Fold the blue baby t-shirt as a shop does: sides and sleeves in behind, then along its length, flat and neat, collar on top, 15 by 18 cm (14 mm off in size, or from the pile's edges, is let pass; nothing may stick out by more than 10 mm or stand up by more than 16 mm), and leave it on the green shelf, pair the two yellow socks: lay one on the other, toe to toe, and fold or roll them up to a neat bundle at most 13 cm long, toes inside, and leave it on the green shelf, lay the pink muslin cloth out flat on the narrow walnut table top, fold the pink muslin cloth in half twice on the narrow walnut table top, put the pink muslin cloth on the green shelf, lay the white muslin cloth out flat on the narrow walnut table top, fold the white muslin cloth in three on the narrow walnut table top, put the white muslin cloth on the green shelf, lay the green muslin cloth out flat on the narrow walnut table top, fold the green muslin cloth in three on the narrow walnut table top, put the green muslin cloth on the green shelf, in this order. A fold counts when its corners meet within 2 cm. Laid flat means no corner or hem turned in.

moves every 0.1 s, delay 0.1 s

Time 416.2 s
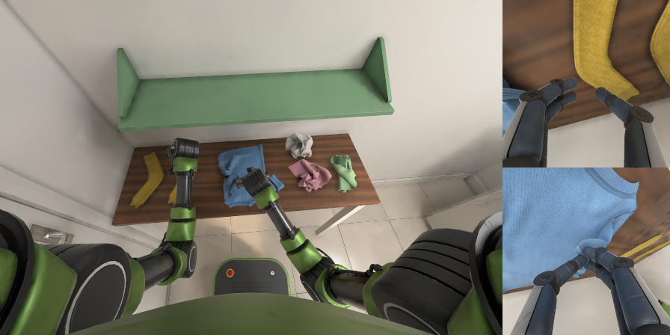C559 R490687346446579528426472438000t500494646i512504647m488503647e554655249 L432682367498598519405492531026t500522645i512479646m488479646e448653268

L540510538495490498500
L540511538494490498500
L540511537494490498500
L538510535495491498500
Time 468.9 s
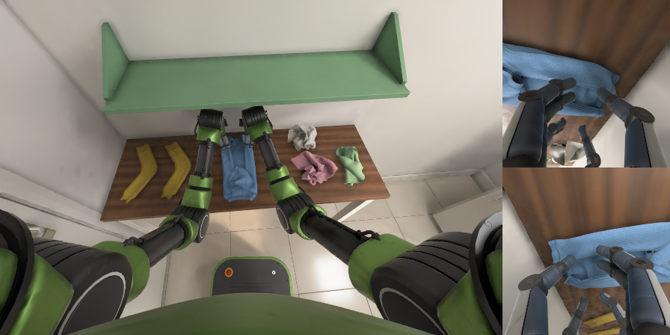C559 R498672393490599503503504400028t500477645i512522647m488522646e535638297 L472672391513599506476497597029t500524645i512478647m488478647e455645291

R497502522 L501503523500510504500
R498501516 L501501516500507503500
L501500509
R500500503500500500500
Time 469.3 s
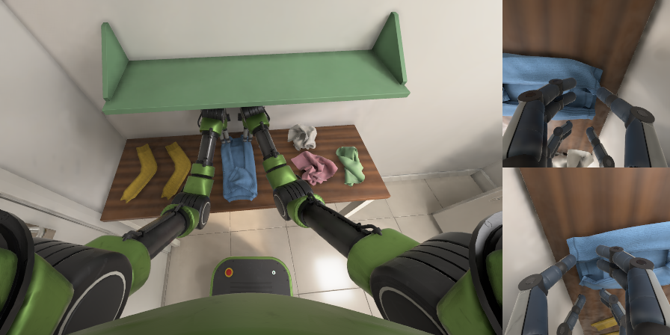C559 R497673401491600503504503400028t500477645i512522647m488522646e534633302 L472673399509600504487497599029t500524645i512478647m488478647e456641297

L500500500501501500500
hold
hold
L500499499500500500500
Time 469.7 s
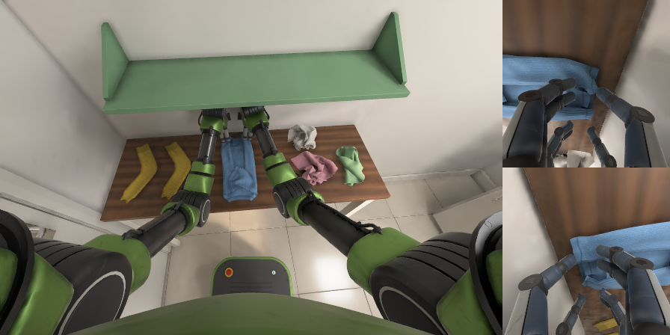C559 R497673401491600503504503400028t500477645i512522647m488522646e534633302 L472673399508600504489497599029t500524645i512478647m488478647e456641297

hold
R500500501 L500500500
R500501502 L500501501
R499503505499500499500 L500503503499500501500
